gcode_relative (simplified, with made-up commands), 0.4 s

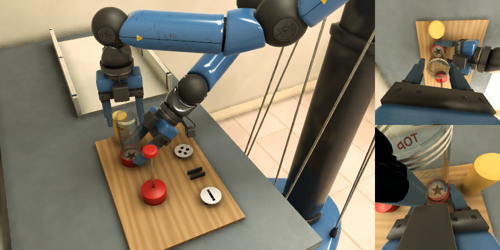R 544 -82 34, 76 -1 -65, -2 -100 0, 59. L 555 -83 154, 0 0 -100, -96 28 0, 61. Base. Camera 715 517 642, -37 -67 -65, -88 48 1

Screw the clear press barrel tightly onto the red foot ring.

T1 G91 G1 X0.0 Y0.0 Z0.0 A0.0 B0.0 C0.0 S48.0
T2 G91 G1 X-0.3 Y0.3 Z-0.7 A-0.2 B-0.3 C18.2 S61.1
